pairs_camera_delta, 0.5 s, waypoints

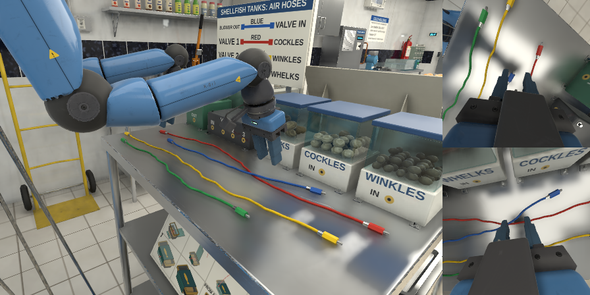R 118 20 661, 24 81 53, 63 29 -73, 34. L -191 -90 935, -24 84 49, 49 -33 81, 34. Base. Camera 324, 3 -93 -35

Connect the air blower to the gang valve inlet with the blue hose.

R: position x=+49 y=+13 z=-13 rotation rx=+0.6 ry=+38.7 rz=+11.4 | L: position x=+23 y=+16 z=-19 rotation rx=+1.8 ry=+10.8 rz=+9.3 | base forward=+0 left=+0 turn_left=+0.0
